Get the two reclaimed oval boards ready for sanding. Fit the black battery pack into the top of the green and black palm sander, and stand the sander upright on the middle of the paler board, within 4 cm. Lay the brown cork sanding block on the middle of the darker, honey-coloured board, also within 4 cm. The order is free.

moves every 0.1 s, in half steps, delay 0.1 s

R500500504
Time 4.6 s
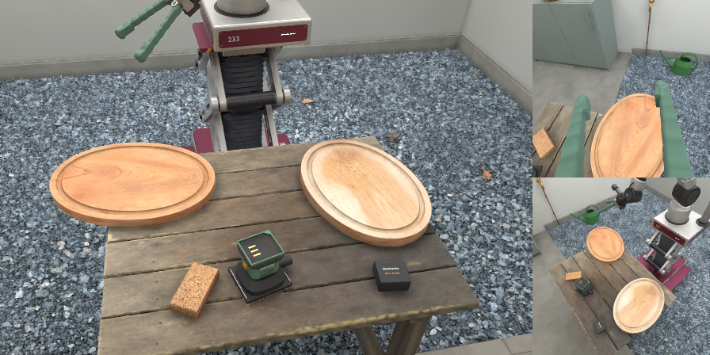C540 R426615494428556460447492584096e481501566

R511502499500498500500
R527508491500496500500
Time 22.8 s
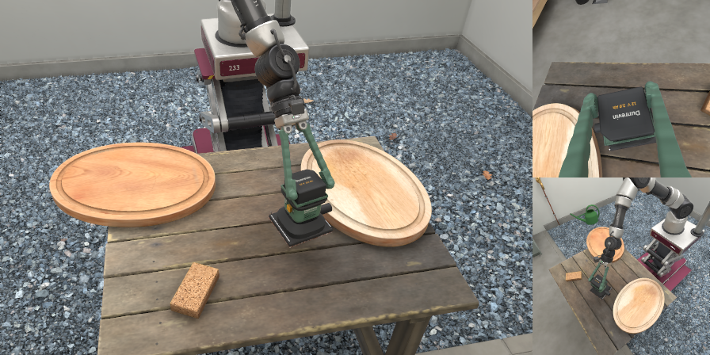C540 R528665435528574439409499458071e471555531

R569506588
R567504585
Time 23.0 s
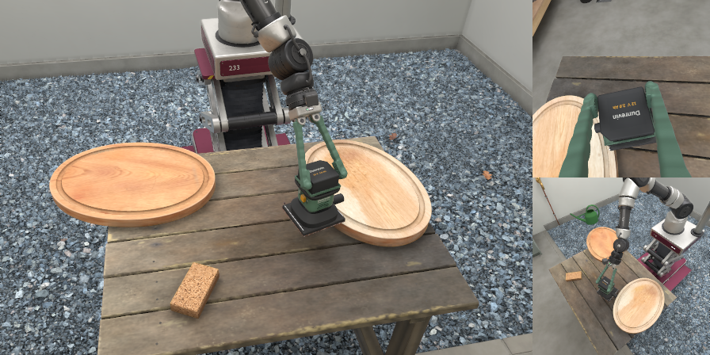C540 R536666444528574439409500458071e470555531

R568500582
R568500582
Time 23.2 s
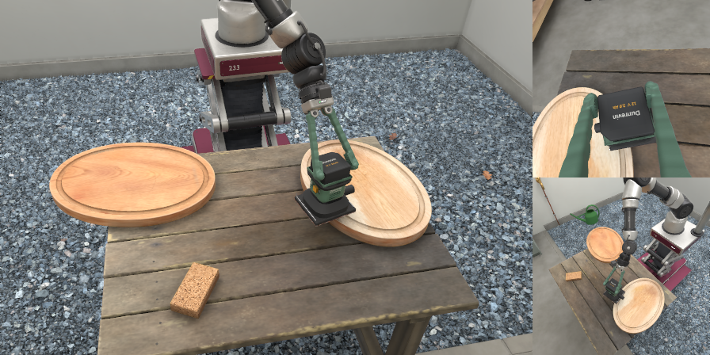C540 R543666452528574439409500458071e472555531

R568500582
R567500580
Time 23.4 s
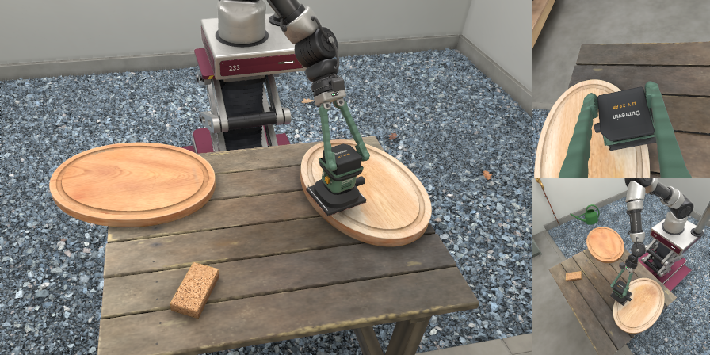C540 R551667461528575440409500458071e475554531

R563502578
R557506570
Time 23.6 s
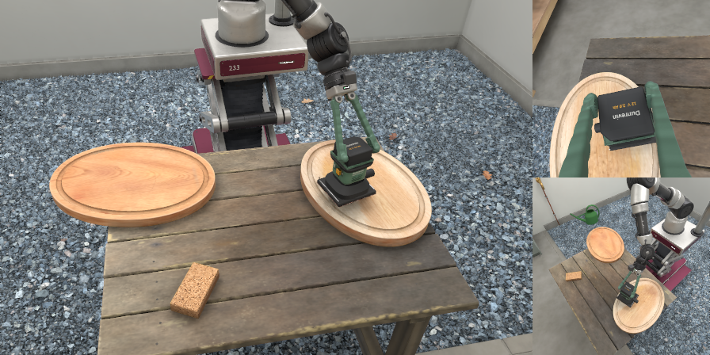C540 R559667469528575440409500458071e481554531

R549512560
R538518548
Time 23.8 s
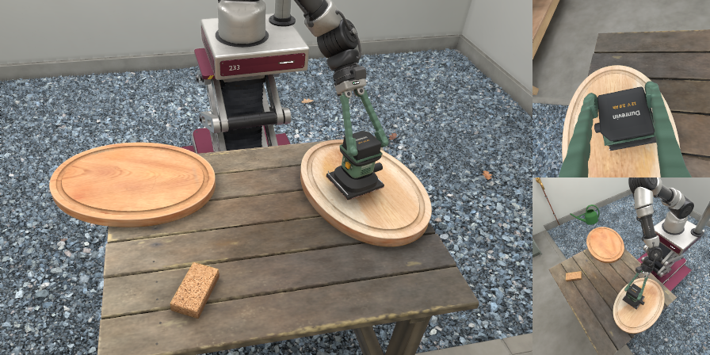C540 R565669476528575440409500458071e486554531

R527522538e526546473
R516522526e517544473
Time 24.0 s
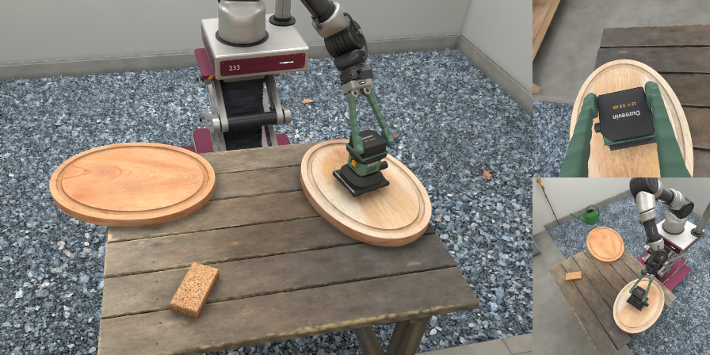C540 R569672480528575440409500458071e490556529

R508518516e517536480
R502512508e510528486
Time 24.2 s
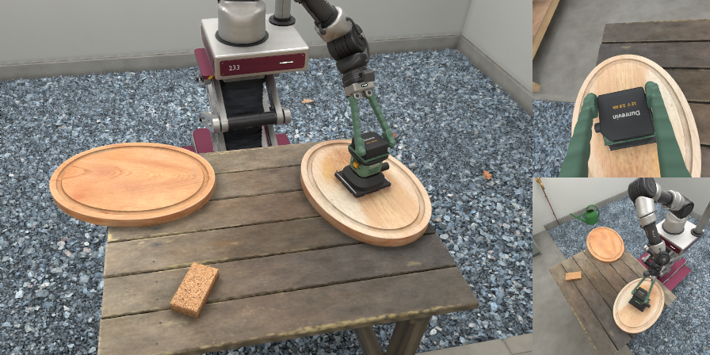C540 R571674482528574440409500458071e492560527

R497510506e507526487
R496506505e505522488
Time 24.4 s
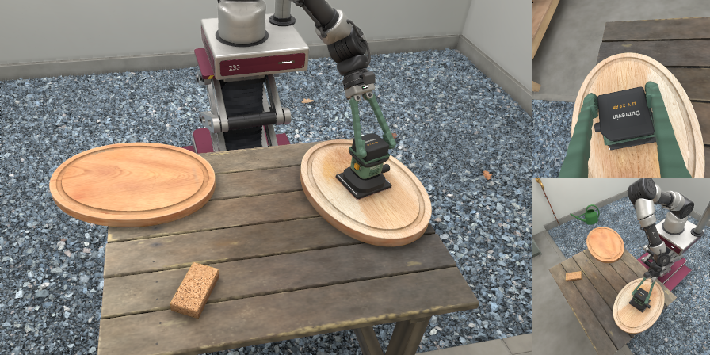C540 R571676482528575440409500458071e493562526

Re505522488
hold
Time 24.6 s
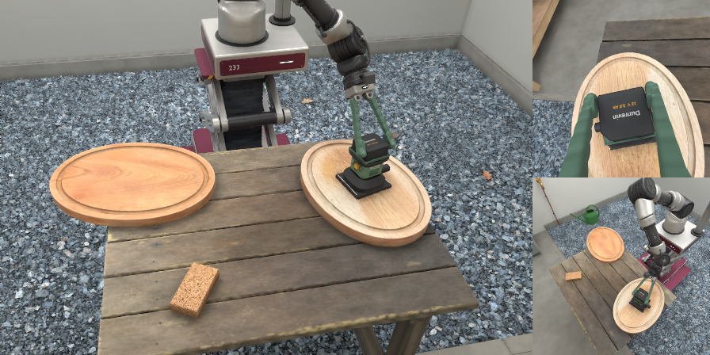C540 R571676482528575440409500458071e492562526

hold
R497504504500500500519
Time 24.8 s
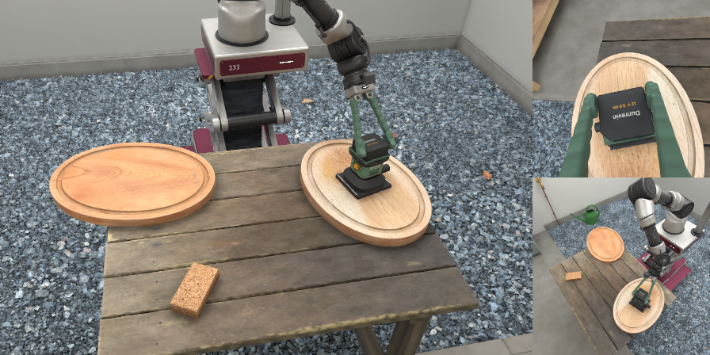C540 R571676482528575440409500458071e493562526

R496498505
R490484514
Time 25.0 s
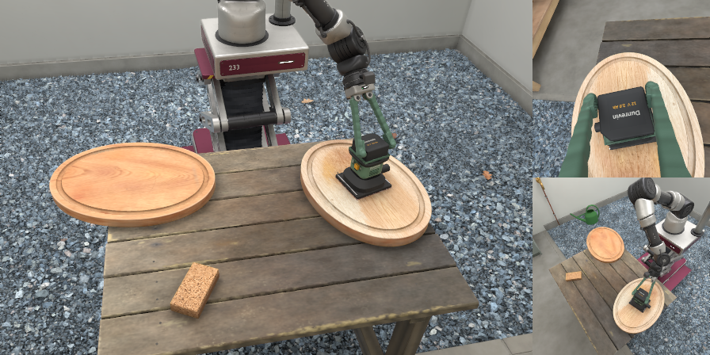C540 R571676482528575440409500458079e493562526

R479466525
R450460517500502500500
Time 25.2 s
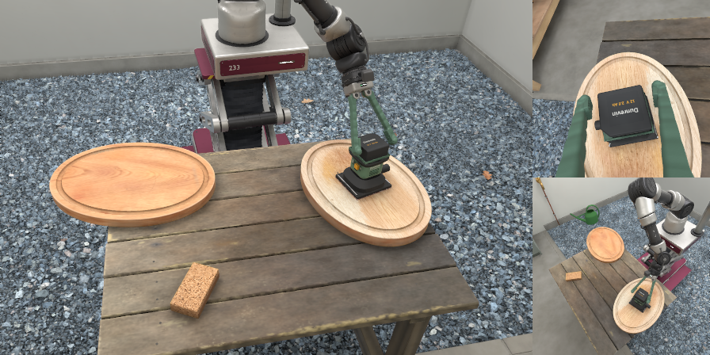C540 R570673484529575440410500457090e492560527

R422464498500506500500
R407478474500510500500
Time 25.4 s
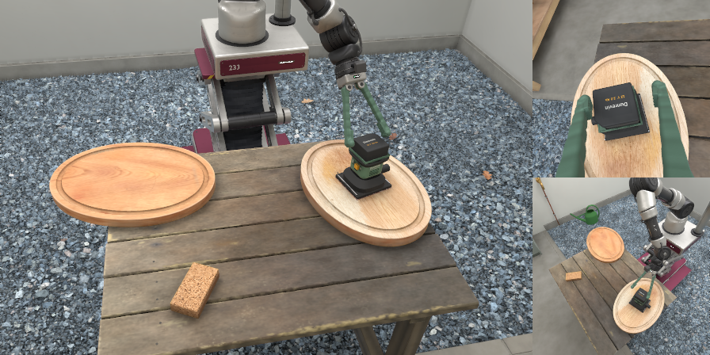C540 R563669485528575439409500459090e488555530

R404496455500514500500
R405510443500518500500
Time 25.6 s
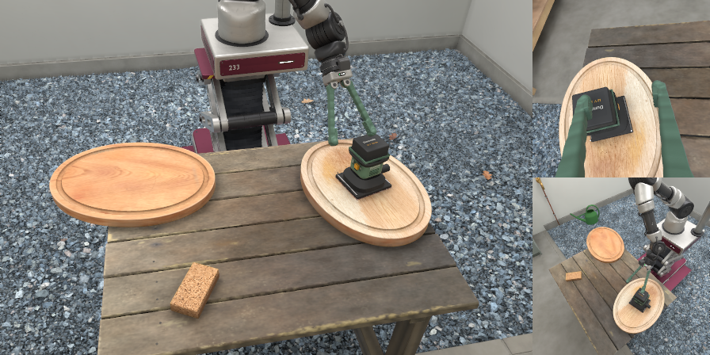C540 R551668480524575438407500464090e478551533

R406516436500520500500
R412520435498520501500e464538478
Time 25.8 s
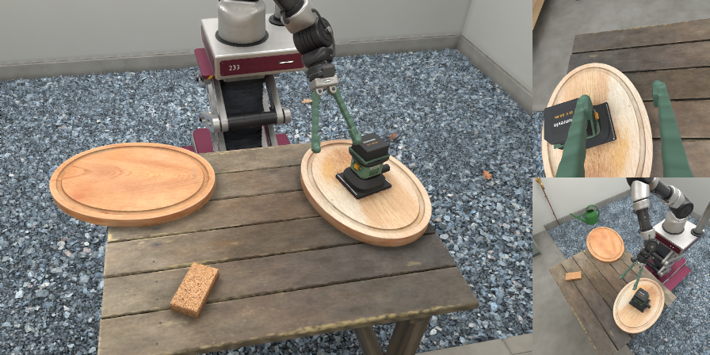C540 R543669474521575437405500469090e475552533

R412522435498522501500e469542475
R410522436498522501500e475542477
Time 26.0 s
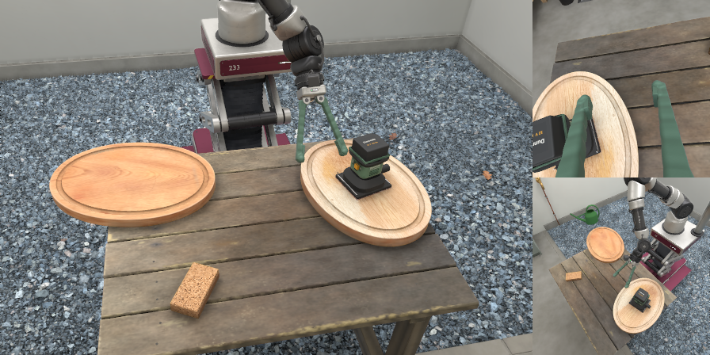C540 R531672465514574435402500479090e468555531

R412520435498524501497e479540477
R413520437500524500500e484544474
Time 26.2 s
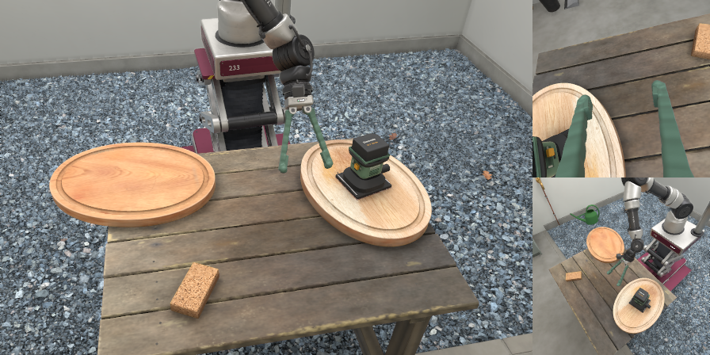C540 R523674459510574434401500485090e466556531

R412520435498522501496
R412520435498522501500
